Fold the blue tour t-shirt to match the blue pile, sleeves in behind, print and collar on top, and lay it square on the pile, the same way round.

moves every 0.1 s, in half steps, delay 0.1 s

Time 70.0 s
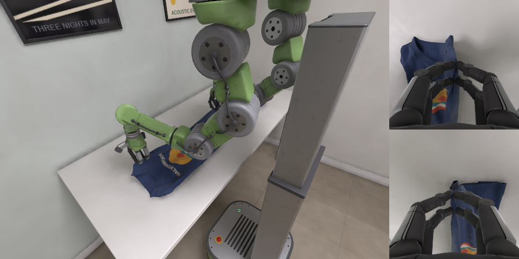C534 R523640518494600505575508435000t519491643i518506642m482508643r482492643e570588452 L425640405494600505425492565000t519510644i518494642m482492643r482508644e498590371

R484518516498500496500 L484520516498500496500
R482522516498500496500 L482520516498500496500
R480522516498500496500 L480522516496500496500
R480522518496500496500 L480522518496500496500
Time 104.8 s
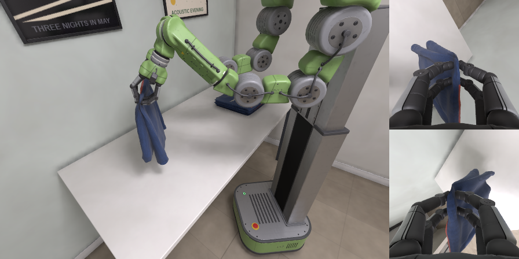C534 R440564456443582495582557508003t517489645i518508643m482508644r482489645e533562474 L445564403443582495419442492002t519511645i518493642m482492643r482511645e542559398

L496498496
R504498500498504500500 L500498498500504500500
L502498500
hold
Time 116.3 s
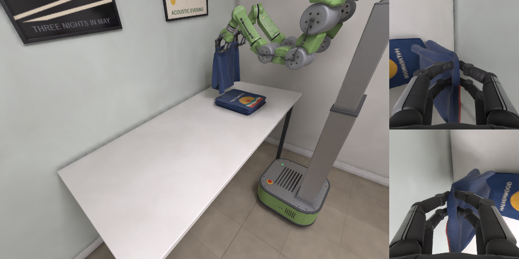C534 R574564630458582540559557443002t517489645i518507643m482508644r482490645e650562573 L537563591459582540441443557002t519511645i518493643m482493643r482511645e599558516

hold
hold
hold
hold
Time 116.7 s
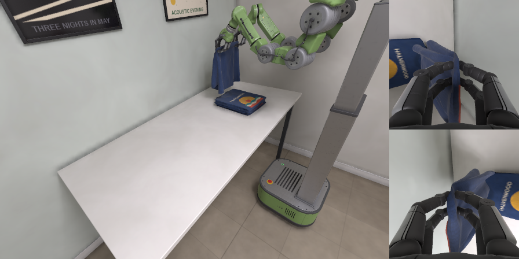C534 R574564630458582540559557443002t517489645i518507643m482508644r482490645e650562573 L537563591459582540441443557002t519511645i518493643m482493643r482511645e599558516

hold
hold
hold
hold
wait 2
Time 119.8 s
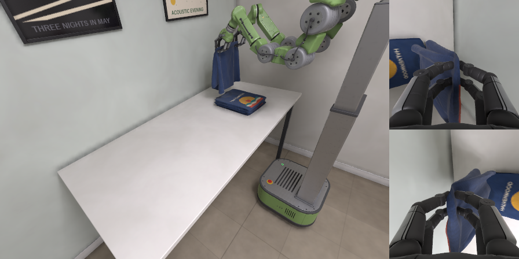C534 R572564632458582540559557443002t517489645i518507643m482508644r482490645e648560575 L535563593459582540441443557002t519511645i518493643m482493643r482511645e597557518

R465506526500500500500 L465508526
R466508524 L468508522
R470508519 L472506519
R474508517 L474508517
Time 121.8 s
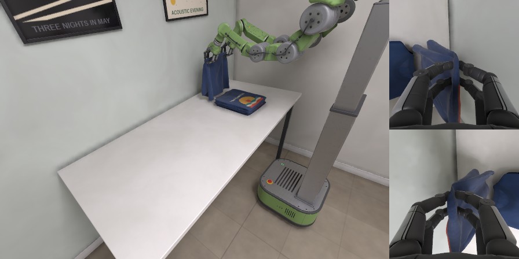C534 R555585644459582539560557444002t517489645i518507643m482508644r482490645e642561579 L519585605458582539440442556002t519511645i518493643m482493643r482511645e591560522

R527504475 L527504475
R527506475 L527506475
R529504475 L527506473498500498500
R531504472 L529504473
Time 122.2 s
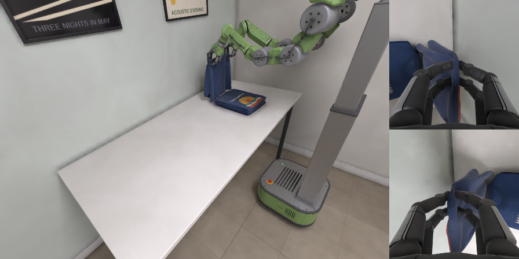C534 R561586639458582539560557444002t517489645i518507643m482508644r482490645e647567575 L524586600458582539440442556002t519511645i518493643m482493643r482511645e595565518

R533504470498500498500 L533502470
R535504468 L535504468
R537504468 L537506468
R537508468 L536508466498502498500
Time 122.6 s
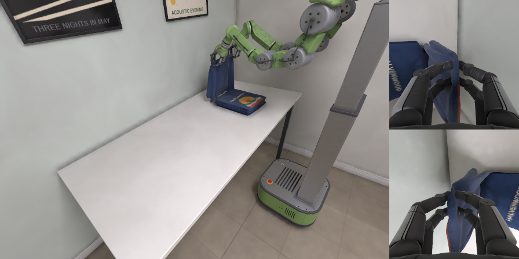C534 R567587632459582539560557444002t517489645i518507643m482508644r482490645e652572571 L531587594458582539440443556002t519511645i518493643m482493643r482511645e600570512

R535512468498500498500 L535510468
R533516468 L535516468498500498500
R535520468498502498500 L535520468
R537522468498502496500 L535522468498500496500
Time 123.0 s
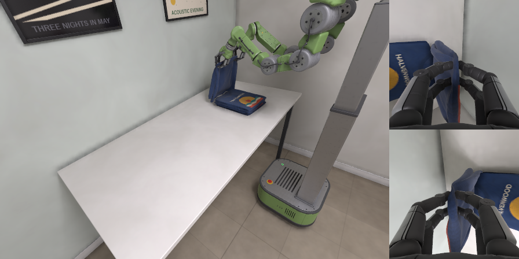C534 R575590626459583538561556444002t517489645i518507643m482508644r482490645e659577566 L539590587459583538439444557002t519511645i518493643m482493643r482511645e605575506

R536524466496500496500 L535524468496500496500
R535528468496500496500 L535530468496500496500
R535534468 L535534468496500496500
R535538468498502496500 L535538468496500496500
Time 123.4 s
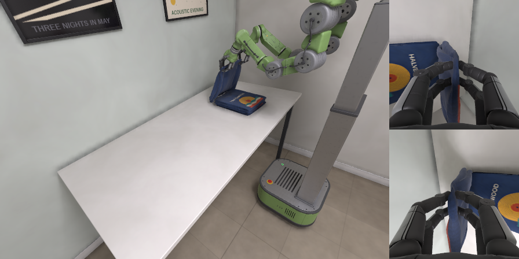C534 R583597618461585536562553442002t517489645i518507643m482508644r482490645e666582561 L547597579461585536438447558002t519511645i518493643m482493643r482511645e610579500

R535542468495500494500 L537542468495502494500i500539471
R535544468493500495500 L537544468495502494500
R535544468495500494500 L535544468495500494500
R535546468495502494500 L535544468495500494500
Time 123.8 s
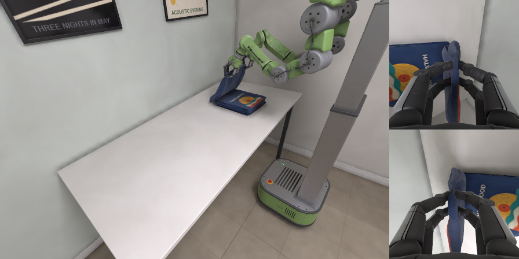C534 R590607611464587533564549441002t517489645i518507643m482509644r482490645e673587557 L554607572465587533436451560002t519511645i518493643m482493643r482511645e616584493

R537546468495502494500 L534546466495500494500
R537546468493500495500 L534546466495500494500
R537546468493500495500 L535548468495500494500
R535546468495500494500 L535546468495500494500
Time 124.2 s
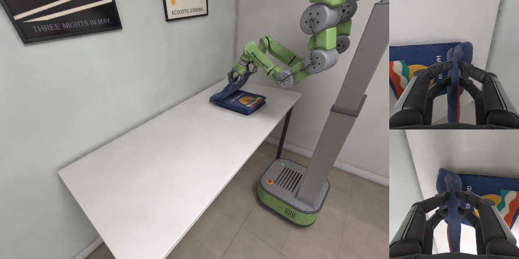C534 R598617604468590530566544439002t517489645i518507643m482509644r482490645e681590552 L561618565468590530434456561002t519511645i518493643m482493643r482511645e621587485

R533546468495500494500 L533544470495502494500
R531544470495500494500 L533544470495502494500
R531544472495502494500 L533544470495500494500
R531542472496502496500 L531542470496500496500
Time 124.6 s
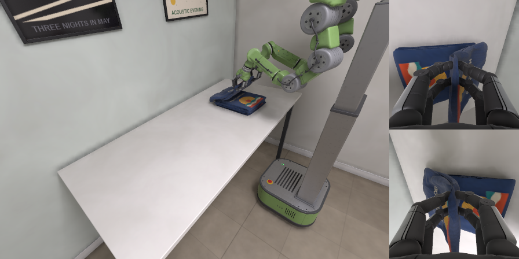C534 R604626598471592528567540438002t517489645i518507643m482509644r482490645e688593548 L568626560471592528433460562002t519511645i518493643m482493643r482511645e626590478

R531540472496500496500 L529540473496500496500
R527538475496500496500m500459469 L528536477495500494500
R524534477496500496500 L524534477
R520528482496500496500 L520528482498502496500
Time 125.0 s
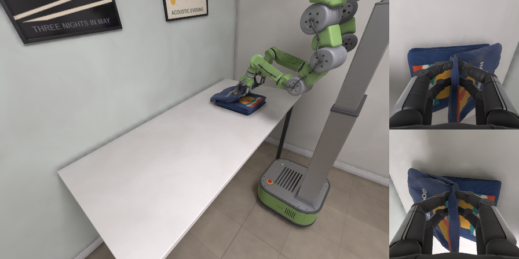C534 R610635593473593525568537436002t517489645i518507643m482509644r482490645e694595545 L573635554474593525432464563002t519511645i518493643m482493643r482511645e629591473

R520526482 L518526482496502496500
R516522484498502496500 L516522484
R517520486 L517520486498500498500
R515516488498500498500 L515516488
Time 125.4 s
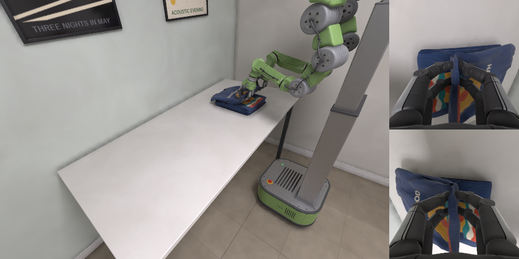C534 R613640590476594523569533436002t517489645i518508643m482509644r482490644e698595543 L577641551475594523431466565002t519511645i518493643m482493643r482511645e631592470

R511512491498500498500 L511512489498500498500
R506506495 L507506493
hold
R502498498 L502500498
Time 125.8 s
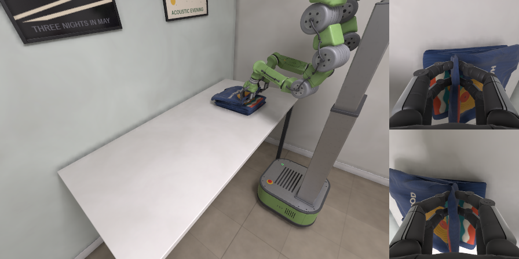C534 R615643588477595522569532435002t517489645i518508643m482509644r482490644e699596542 L579643549476595522431468565002t519511645i518493643m482493643r482511645e631592469

hold
hold
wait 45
R505504493 L505504493
R509508489 L509508489500500498500
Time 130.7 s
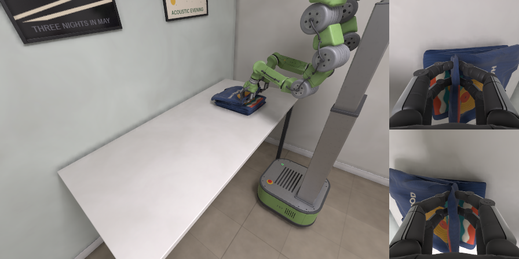C534 R615643588477595522569532435002t517489645i518508643m482509644r482490644e699596542 L579643549476595522431468565002t519511645i518493643m482493643r482511645e632592468

R515514486498500498500 L513514487
R516518484 L515518486498500498500
R516520484498500498500 L516520484
R517520486498500498500 L518520484498502498500
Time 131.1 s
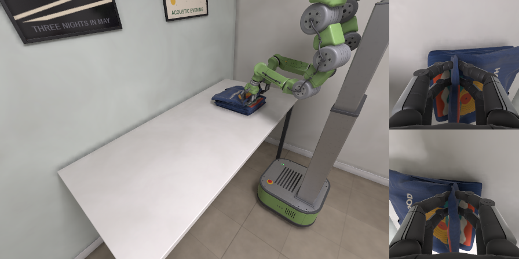C534 R618646585477595521570531435002t517489645i518508643m482509644r482490644e702596541 L581647546477595521430469565002t519511645i518492643m482493643r482511645e633593466

R517518486498502496500 L517518486498502496500
R515516486498502496500 L513514489498500496500r500457468
R513514489i500461471 L511512489
R511510491498500498500 L511510491498500498500
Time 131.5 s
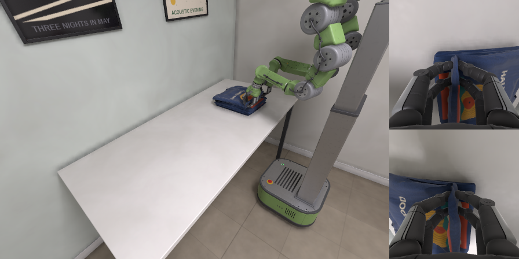C534 R621650582479596520570529434003t517489645i518508643m482509644r482490644e705596540 L584650544479596520430471565003t519511645i518492643m482493643r482511645e634593463

L507506493
hold
hold
hold
hold
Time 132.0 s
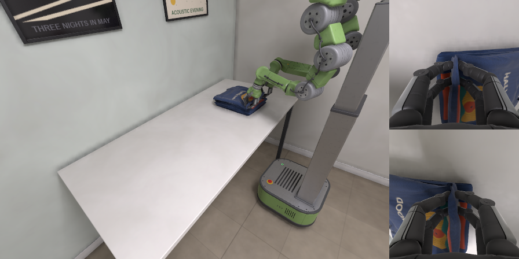C534 R622651582480596519570528434003t517489645i518508643m482509644r482490644e705596540 L585652543480596519430472566003t519511645i518492643m482493643r482511645e634593463

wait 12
R504500498t502530481i500462472m500460470r500540470 L504498498t499470482i500538472m500537473r500458470
R506500495t501520489i500474485m500472483r500529483 L504498496t499480489i500527484m500525485r500470482
R506500495t501503498i500496498m500494497r500507497 L505500493t500497498i500504498m500503499r500492497
R506500495498500498500t501494502i500509503m500507502r500494502 L507500493498500498500t500506502i500491503m500491504r500506502
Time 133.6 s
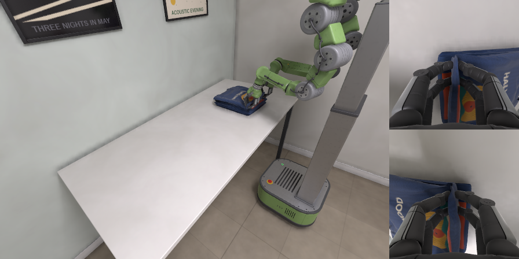C534 R622651581480596519570528434004t517488645i518508643m482510645r482490645e706596540 L586651542480596519430472566004t519512645i518492644m482492644r482511645e635593462

R505498493t501490502i500515504m500512502r500488502 L508498495t500510502i500486503m500485503r500511502
R505496493498500498500t501492502i500512503m500510502r500490502 L506496495500500498500t500507502m500489502r500509501
R508496495t500491500i500511501m500511501r500488501 L506496495500500498500t500509500i500489501m500489500r500511500
R508496495500500498500t500498500i500502500m500503500r500497500 L506496495498500498500t500502500i500497500m500498500r500503500
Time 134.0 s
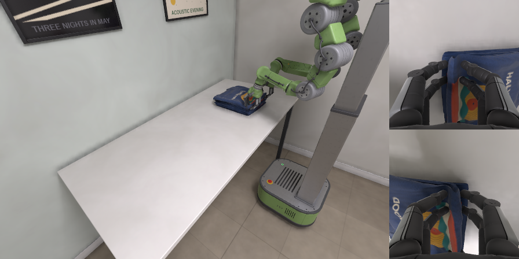C534 R623651580481597518571526434027t519479647i518521647m482521647r482479647e706596540 L587651541481597518429474566027t519521647i518478647m482478647r482521647e635592462

R506496495498500498500t500495500i500505500m500506500r500494500 L506496495498500498500t500506500i500495500m500495500r500506500
R506496495498500498500t500498500i500502500m500502500r500498500 L506494495498500498500t500502500i500498500m500498500r500502500
R506494495498500496500t500493500i500507500m500506500r500494500 L506492495498500498500t500507500i500494500m500493500r500506500
R506490495498500496500t500498500i500502500m500501500r500499500 L506490495498500496500t500502500i500498500m500498500r500502500
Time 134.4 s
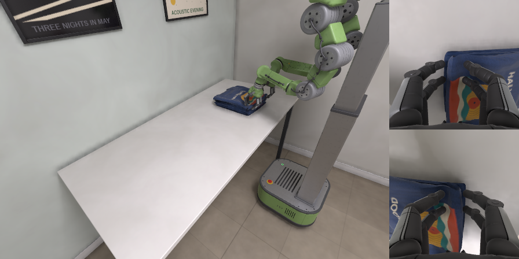C534 R625650579483597516571523434039t518472647i518527647m482527647r482473647e706595540 L588650540483597516429476566039t519528647i518473647m482473647r482527647e635592462

R504484496498500496500t500494500i500507500m500506500r500494500 L506486495498500496500t500506500i500493500m500493500r500507500
R504480498498500496500t500498500i500502500m500502500r500498500 L504482498498500496500t500502500i500497500m500498500r500502500
R502476498498500496500t500493500i500507500m500508500r500493500 L502476500496500496500t500507500i500492500m500493500r500507500
R500470500496500496500t500499500i500502500m500502500r500498500 L500470500496500496500t500502500i500498500m500498500r500502500
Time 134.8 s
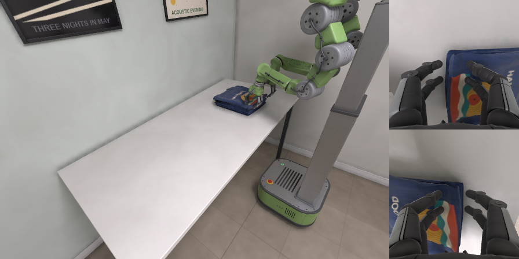C534 R625646579485598514572520433046t518469647i518531647m482531647r482469647e705595540 L589646540485598514428480567047t519532647i518469647m482469647r482531647e634591463

R498462502t500494500i500507500m500507500r500493500 L498460502498500496500t500507500i500493500m500493500r500507500
R494454505498500496500t500498500i500502500m500502500r500497500 L494454503498500496500t500502500i500498500m500497500r500502500
R492448505498500496500t500493500i500507500m500507500r500493500 L493448507496500496500t500507500i500493500m500492500r500507500
R489448509496500496500t500498500i500502500m500502500r500498500 L489448509t500502500i500498500m500497500r500503500
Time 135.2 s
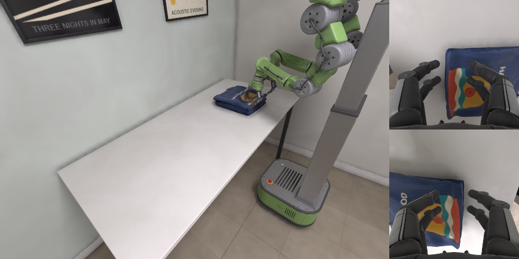C534 R624637579488599512572517433056t518464647i518536647m482536647r482464647e700593542 L588637541488599512428483567057t519537647i518464647m482463647r482536647e632589467

R489462513t500493500i500507500m500507500r500493500 L487462508498500498500t500507500i500493500m500493500r500508500
R492476515t500490500i500511500m500511500r500489500 L485478506498500498500t500510500i500489500m500490500r500511500
R494484517500500498500t500485500i500516500m500516500r500484500 L483484506498500498500t500515500i500484500m500485500r500516500
R492484521498500496500t500483500i500518500m500518500r500482500 L481482506498500498500t500517500i500482500m500482500r500518500
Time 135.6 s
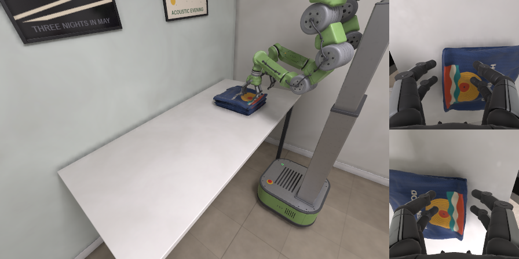C534 R622630583489599510572515433084t518450647i518550647m482550647r482450647e695591544 L584630543489599510428485567086t519551647i518449647m482450647r482551647e630587472

R489480523t500482500i500518500m500518500r500482500 L479480506498500498500t500518500i500482500m500481500r500518500
R489478525498500498500t500482499i500518499m500518499r500482499 L475478507498500498500t500515500i500482499m500481499r500518499
R489478525498498496500t500488500i500516499m500516499r500484499 L473478509498500496500t500514499i500485499m500485499r500515499
R487474528t500492500i500510499 L471476511498498496500t500509499
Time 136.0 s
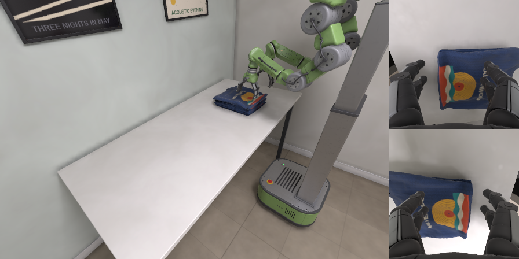C534 R619626588491599508573512433124t518430647i518570647m482570647r482430647e689588548 L579626544492599508427488568123t519569647i518430647m482429647r482570647e626585478

R485474532498500498500t500495500 L471474509498498498500
R485474532498500496500 L471472509498500498500
R485472532498500496500 L467472510496500498500
R485470532 L467472512496498496500
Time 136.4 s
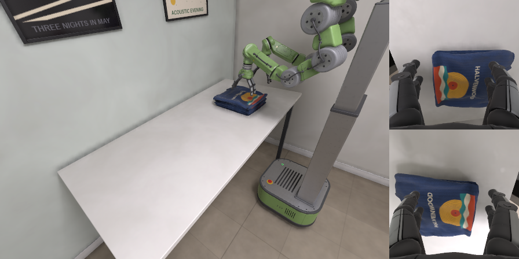C534 R616621595494600506574509433126t518425647i518574646m482575646r482425646e681584553 L572621547493600506427491567126t519575646i518426646m482426646r482575646e620581484

R486472534498500498500t500501500 L467472512498498496500
R486472534498498496500 L467472512498500498500
R486470534498498496500 L467472510498500498500
R485472532498500496500 L469472510498500496500
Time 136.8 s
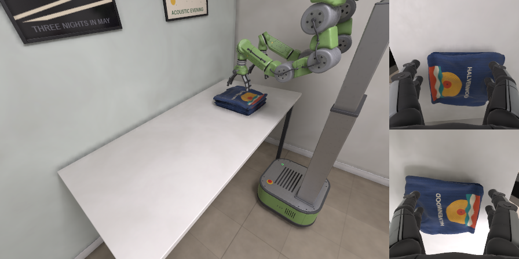C534 R612615603496600504574505433126t518426647i518574646m482575646r482425646e675579559 L564615550496600504426494567126t519575646i518426646m482426646r482575646e614576491

R485474530 L471472509
R487474530498500498500 L471474509498498498500
R489476527 L473476509498498498500
R489476525498498498500 L475476509498500498500
